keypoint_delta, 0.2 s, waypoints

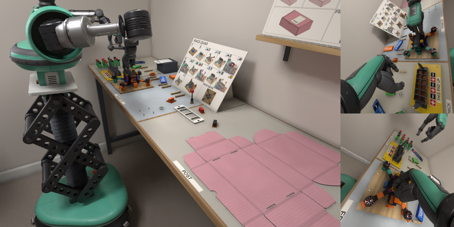R -249 403 1264, 1 100 0, -37 0 93, 0, tips 12 43 122, 24 58 125, 6 52 123, -10 41 58, -22 41 53. L -361 309 1521, 1 100 0, -92 1 39, 21, tips 15 -22 125, 15 -72 125, 6 -44 75, -10 -40 66, -21 -39 60. Base. Camera 494, 0 47 88, 100 1 0

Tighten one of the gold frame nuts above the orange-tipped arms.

R499499499496501500501500501t504511496i498491497m500497499r500500499l500500499 L500500500503500499495501502t500500500i500500500m499500501r500500501l500500500 B500500500
